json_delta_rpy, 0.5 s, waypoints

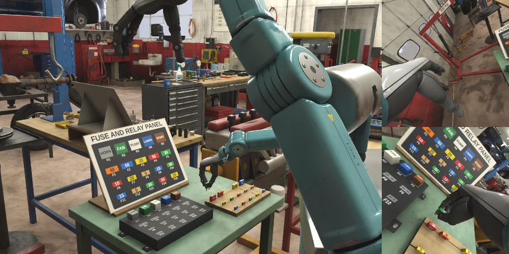R 420 -625 87, 6 -4 -100, 86 -50 7, 4, tips 15 38 124, 24 56 125, 7 57 125. L 454 -19 608, 10 0 -100, -100 0 -10, 96, tips 15 12 123, 21 -106 124, 4 -106 125. Base. Camera 245 642 639, 19 -95 -25, -98 -20 2

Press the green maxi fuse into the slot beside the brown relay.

{"right": {"position": {"x": 65.4, "y": 85.4, "z": -7.2}, "rotation": {"roll": 0.1, "pitch": 0.0, "yaw": 0.0}, "grip": 0.00, "thumb": {"thumb_x": 1.9, "thumb_y": 14.5, "thumb_z": -5.4}, "index": {"index_x": -1.7, "index_y": -7.8, "index_z": -2.7}, "middle": {"middle_x": -0.7, "middle_y": -7.0, "middle_z": -3.5}}, "left": {"position": {"x": 0.0, "y": 0.1, "z": 0.0}}}
